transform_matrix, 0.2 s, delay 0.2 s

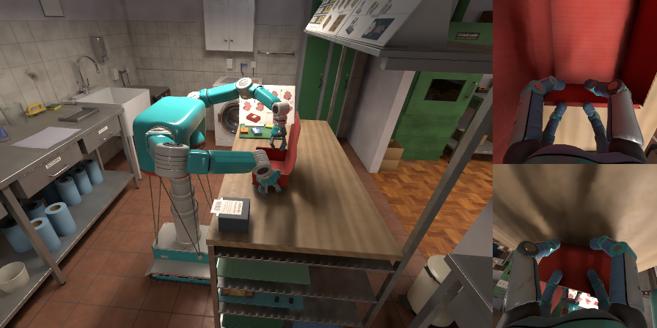R 519 -293 96, 24 54 -80, -73 65 22, 61, tips 0 -37 123, 38 0 123, 0 37 123, -38 0 123. L 552 50 95, 1 -9 -100, -69 -72 5, 42, tips 0 28 123, 28 0 123, 0 -28 123, -27 0 123. Base. Camera 479 -1111 688, -7 85 -52, 100 10 3
right matrix: -0.640 -0.729 0.243 0.519 -0.534 0.650 0.541 -0.293 -0.553 0.217 -0.805 0.096; gripper: 0.061; thumb: 0.000 -0.037 0.123; index: 0.038 0.000 0.123; middle: 0.000 0.037 0.123; ring: -0.038 0.000 0.123
left matrix: 0.719 -0.695 0.014 0.552 -0.691 -0.718 -0.086 0.050 0.070 0.053 -0.996 0.095; gripper: 0.042; thumb: 0.000 0.028 0.123; index: 0.028 0.000 0.123; middle: 0.000 -0.028 0.123; ring: -0.027 0.000 0.123
base: 0.000 0.000 0.000

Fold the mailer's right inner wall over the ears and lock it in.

right matrix: -0.689 -0.717 0.103 0.519 -0.578 0.630 0.518 -0.224 -0.437 0.298 -0.849 0.105; gripper: 0.062; middle: 0.000 0.038 0.123
left matrix: 0.718 -0.696 0.010 0.552 -0.692 -0.716 -0.091 0.051 0.071 0.059 -0.996 0.085; gripper: 0.047; thumb: 0.000 0.027 0.123; middle: 0.000 -0.032 0.124; ring: -0.037 0.000 0.127
